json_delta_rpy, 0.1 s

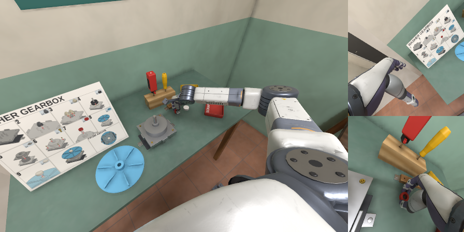R 602 -311 26, 0 0 -100, 99 -16 0, 21, tips 15 27 124, 24 62 126, 6 64 125, -10 43 56, -22 42 51. L 330 464 387, 0 0 -100, -100 0 0, 96, tips 15 12 123, 21 -106 124, 4 -106 125, -13 -107 122, -28 -104 102. Base. Head -28 48. Camera 120 -37 594, 59 -31 -74, -47 -88 0

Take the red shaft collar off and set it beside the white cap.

{"right": {"position": {"x": 0.1, "y": 0.5, "z": -2.9}, "grip": 0.06}}
